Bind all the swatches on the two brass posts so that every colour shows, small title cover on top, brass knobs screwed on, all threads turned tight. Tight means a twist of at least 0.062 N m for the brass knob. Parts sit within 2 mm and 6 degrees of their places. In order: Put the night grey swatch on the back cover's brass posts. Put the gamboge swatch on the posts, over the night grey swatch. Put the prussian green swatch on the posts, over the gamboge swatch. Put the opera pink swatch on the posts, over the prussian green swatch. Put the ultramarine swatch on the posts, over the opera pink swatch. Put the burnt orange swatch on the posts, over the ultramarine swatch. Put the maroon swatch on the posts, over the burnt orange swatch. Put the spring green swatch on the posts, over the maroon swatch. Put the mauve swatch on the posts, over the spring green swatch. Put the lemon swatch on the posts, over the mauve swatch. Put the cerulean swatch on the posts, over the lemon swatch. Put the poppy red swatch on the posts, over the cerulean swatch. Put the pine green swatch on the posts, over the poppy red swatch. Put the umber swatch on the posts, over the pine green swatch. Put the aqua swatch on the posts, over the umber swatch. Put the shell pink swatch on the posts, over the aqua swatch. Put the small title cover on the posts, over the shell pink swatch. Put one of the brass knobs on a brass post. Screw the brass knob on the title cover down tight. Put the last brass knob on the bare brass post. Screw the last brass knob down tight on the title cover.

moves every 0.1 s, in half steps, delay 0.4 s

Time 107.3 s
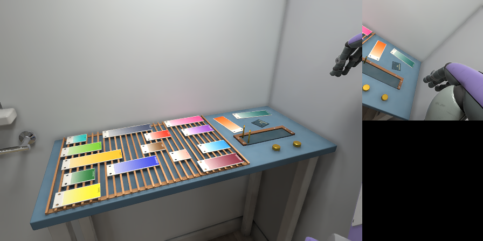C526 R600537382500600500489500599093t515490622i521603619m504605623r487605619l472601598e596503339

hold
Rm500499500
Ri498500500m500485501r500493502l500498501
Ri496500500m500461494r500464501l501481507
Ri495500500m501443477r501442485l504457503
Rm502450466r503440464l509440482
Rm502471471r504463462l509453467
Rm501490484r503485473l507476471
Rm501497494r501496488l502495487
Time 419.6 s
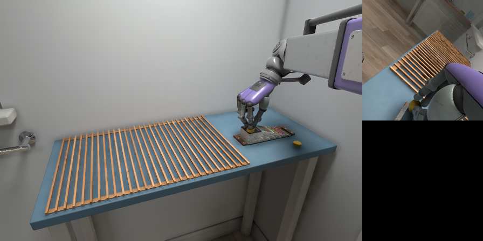C526 R552579404500600500404500474005t515537622i524558622m506557622r492531578l482532571e575525390

R500504498502602500500
R501502496502602500500
R500504498500600500500m500504502
R498504498500594500500
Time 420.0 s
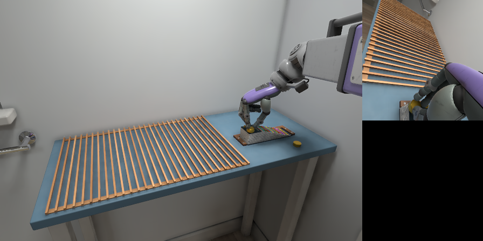C526 R552579403500600499406501533005t515537622i524558622m506557622r492531578l482532571e576524376

R500506498500576500500
R500506498500556498500
R500506498500532498500m501504502
hold
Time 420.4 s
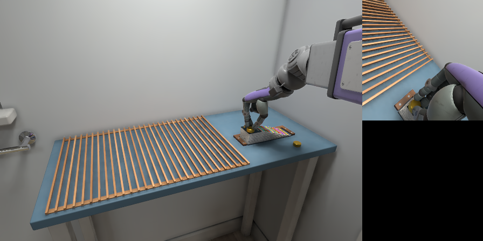C526 R552579403500600500452500588005t515537622i524558622m506557623r492531578l482532571e566524356

Rm501505502
hold
hold
R500506498500510502500
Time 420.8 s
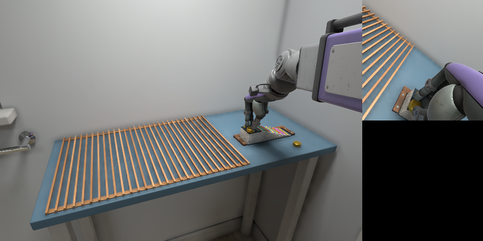C526 R552579403500600500477500597005t515537622i524558622m506557623r492531578l482532571e561523353

R500506500500520502500m500505502
R500506500498532500500
R500506500498536500500
R500506498500536500500m500505502
R500506498500528500500
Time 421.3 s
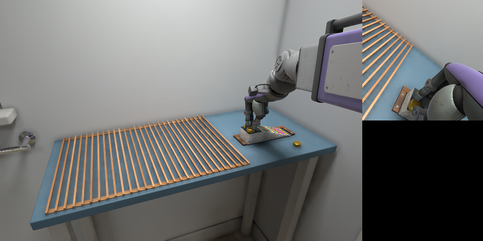C526 R552579403500600501481499598006t515537622i524558622m507558623r492531578l482532571e560524352

R500506498498518500500
Rm500505502
hold
hold
